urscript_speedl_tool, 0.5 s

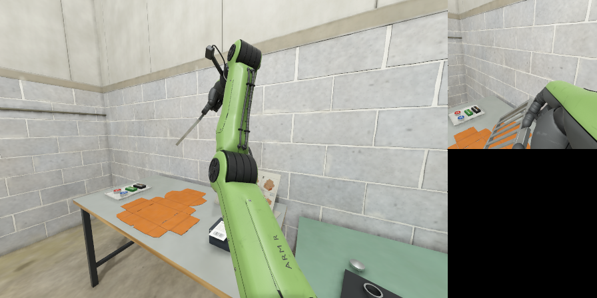R -71 -53 544, -56 80 20, -1 -25 97, 15, tips 18 24 108, 18 64 109, 7 43 66, -10 38 59. Base. Head -47 8. Camera 1319, 0 14 99, 100 0 0

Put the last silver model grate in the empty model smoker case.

speedl(in_tool([-0.003, 0.000, -0.002, 0.00, 0.00, 0.00]), a=5)
rq_move(255)
set_thumb([0.000, 0.000, 0.000])
set_index([0.000, 0.000, 0.000])
set_middle([0.000, 0.000, 0.000])
set_ring([0.000, 0.000, 0.000])
set_base([0.000, 0.000, -0.300])
set_head([0.00, 0.00])
